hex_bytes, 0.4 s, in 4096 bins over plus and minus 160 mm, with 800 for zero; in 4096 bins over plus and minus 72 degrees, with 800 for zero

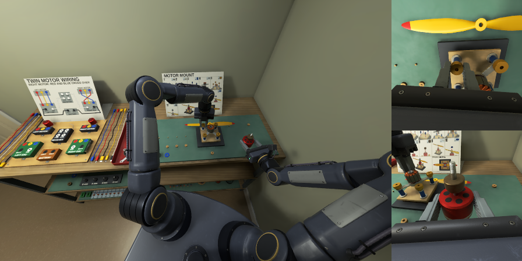R 276 584 387, -26 26 93, 96 0 27, 57. L 47 618 535, 0 100 0, 100 0 -6, 22. Base. Head 20 52. Camera 716, 0 79 62, 100 0 0

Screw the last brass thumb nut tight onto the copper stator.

80080080080080080091B8007FF8007FB802DB8FF2800800800800800
